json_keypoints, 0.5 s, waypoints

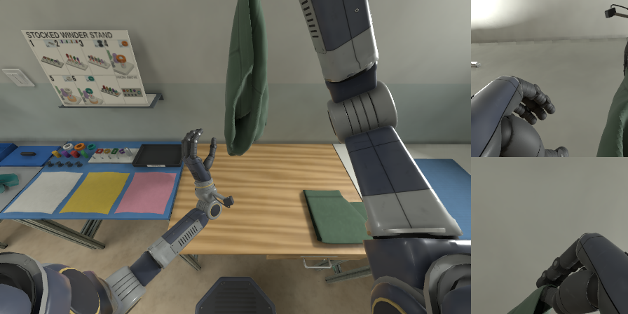R 651 -26 972, 74 6 -67, 67 5 74, 0, tips 14 39 125, 22 49 125, 6 49 126, -12 47 122, -28 49 110. L 504 92 610, 86 -26 44, 21 -60 -77, 45, tips 15 -17 124, 21 -77 125, 4 -77 125, -12 -77 122, -28 -79 109. Base. Head 0 49. Camera 113 0 966, 66 0 -75, 0 -100 0
{"right": {"points": [562.4, -32.7, 1051.9, 644.7, -26.5, 964.3, 658.0, -25.4, 979.1], "thumb": [14.4, 39.3, 124.6], "index": [21.6, 48.6, 125.1], "middle": [5.8, 48.6, 126.3], "ring": [-12.3, 46.9, 121.7], "little": [-27.6, 49.3, 109.5]}, "left": {"points": [400.4, 123.4, 557.7, 510.6, 72.6, 585.1, 496.7, 111.4, 635.5], "thumb": [15.0, -16.8, 124.4], "index": [20.8, -77.1, 125.2], "middle": [4.1, -76.8, 124.9], "ring": [-12.4, -77.4, 121.8], "little": [-27.9, -79.1, 109.3]}, "base": [0.0, 0.0, 0.000], "head": [0.002, 0.852]}

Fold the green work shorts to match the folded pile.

{"right": {"points": [561.5, -32.2, 1051.9, 643.7, -26.1, 964.1, 657.4, -25.0, 979.4], "thumb": [19.4, 75.6, 105.2], "index": [18.5, 29.2, 115.6], "middle": [4.7, 37.5, 119.5], "ring": [-12.3, 47.4, 121.7]}, "left": {"points": [400.2, 123.4, 557.8, 510.3, 72.6, 585.2, 496.4, 111.4, 635.6], "thumb": [14.9, -16.9, 124.4], "index": [20.7, -77.2, 125.5], "middle": [4.0, -76.3, 125.2], "ring": [-12.3, -77.3, 121.5]}, "head": [-0.013, 0.852]}
